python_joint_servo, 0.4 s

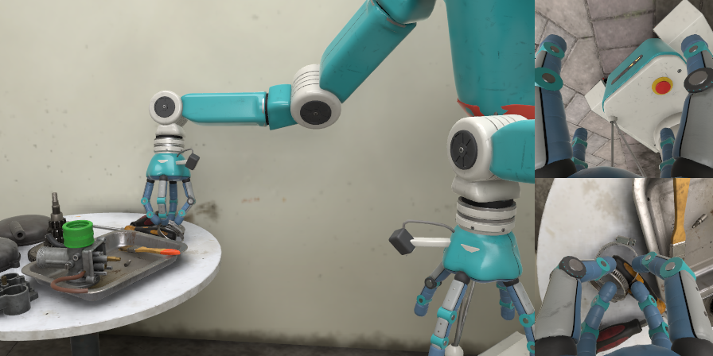R joints 13 42 42 62 52 -90 -1, 338 -668 50, 20 24 -95, 73 -69 -2, 26, tips 0 -20 123, 20 0 123, 0 20 123, -20 0 123. L joints 77 10 -92 99 -124 81 20, 288 -40 67, 0 1 -100, 0 -100 -1, 126, tips 0 73 123, 73 0 123, 0 -73 123, -73 0 123. Torso joints 114. Camera 831 262 396, -60 -76 -25, -78 62 0
right.servo_j([0.219, 0.740, 0.727, 1.089, 0.910, -1.572, -0.024])
right.gripper.move(0.026)
right.move_thumb(0.000, -0.020, 0.123)
right.move_index(0.020, 0.000, 0.123)
right.move_middle(0.000, 0.020, 0.123)
right.move_ring(-0.020, 0.000, 0.123)
left.servo_j([1.347, 0.169, -1.601, 1.726, -2.173, 1.422, 0.358])
left.gripper.move(0.126)
left.move_thumb(0.000, 0.073, 0.123)
left.move_index(0.073, 0.000, 0.123)
left.move_middle(0.000, -0.073, 0.123)
left.move_ring(-0.073, 0.000, 0.123)
torso.move(0.114)

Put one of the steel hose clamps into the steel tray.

right.gripper.move(0.011)
right.move_thumb(0.000, -0.011, 0.123)
right.move_index(0.012, 0.000, 0.123)
right.move_middle(0.000, 0.012, 0.123)
right.move_ring(-0.012, 0.000, 0.123)
